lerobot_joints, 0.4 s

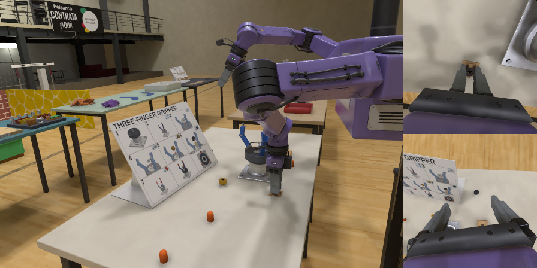R joints 128 58 67 111 63 87 20, 560 -246 1124, 50 0 -87, 9 -99 5, 94. L joints 92 26 57 123 52 74 73, 315 55 802, 0 0 -100, -12 -99 0, 21. Torso joints 764. Base. Camera 273 900 1242, 31 -91 -28, -95 -31 -5
{"right_j1.pos": 128.0, "right_j2.pos": 58.5, "right_j3.pos": 66.8, "right_j4.pos": 110.8, "right_j5.pos": 62.7, "right_j6.pos": 87.0, "right_j7.pos": 20.0, "right_grip.pos": 100, "left_j1.pos": 91.7, "left_j2.pos": 25.7, "left_j3.pos": 57.3, "left_j4.pos": 122.8, "left_j5.pos": 51.9, "left_j6.pos": 73.6, "left_j7.pos": 73.4, "left_grip.pos": 22, "t1.pos": 764.5, "forward.pos": 0.0, "left.pos": 0.0, "turn_left.pos": 0.0}

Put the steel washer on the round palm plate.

{"right_j1.pos": 128.0, "right_j2.pos": 58.5, "right_j3.pos": 66.8, "right_j4.pos": 110.8, "right_j5.pos": 62.7, "right_j6.pos": 87.0, "right_j7.pos": 20.0, "right_grip.pos": 100, "left_j1.pos": 101.0, "left_j2.pos": 29.6, "left_j3.pos": 63.8, "left_j4.pos": 129.4, "left_j5.pos": 61.1, "left_j6.pos": 80.2, "left_j7.pos": 68.9, "left_grip.pos": 0, "t1.pos": 764.5, "forward.pos": 0.0, "left.pos": 0.0, "turn_left.pos": 0.0}
